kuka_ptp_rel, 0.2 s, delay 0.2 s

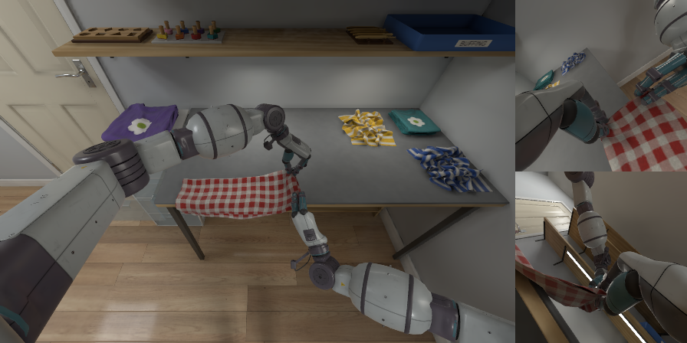R joints 31 48 -69 105 -107 -67 110, 576 -146 878, 100 2 -9, 8 39 92, 0, tips 21 46 153, 30 64 155, 5 56 152. L joints 83 18 -80 78 90 -60 -40, 698 -141 890, -1 4 -100, 4 100 4, 0, tips 24 -46 154, 32 -64 155, 11 -61 155. Torso joints 522. Base. Head 0 49. Camera 162 0 1494, 66 0 -75, 0 -100 0

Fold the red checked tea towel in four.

R: PTP_REL {A1 1.16, A2 0.93, A3 -0.24, A4 3.58, A5 2.53, A6 4.28, A7 -8.35}
R: GRIP(0.5)
L: PTP_REL {A1 0.71, A2 1.87, A3 0.37, A4 1.61, A5 1.33, A6 -0.28, A7 -0.05}
